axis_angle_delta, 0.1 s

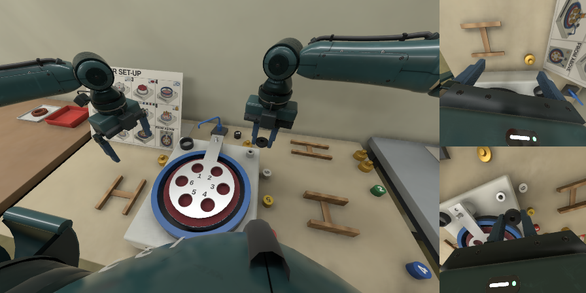R 454 -30 960, 0 0 -100, -13 -99 0, 32. L 390 341 934, 1 1 -100, 97 -26 0, 110. Base. Head 12 45. Camera 109 17 1266, 69 15 -71, 21 -98 0

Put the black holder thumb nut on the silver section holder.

right position: 1.2 5.4 0.3; rotation: 0.00 -0.03 1.00 8.6; gripper: 0.0
left position: 0.0 0.0 0.0; rotation: -0.98 -0.19 0.04 0.2
base: 0.0 0.0 0.0
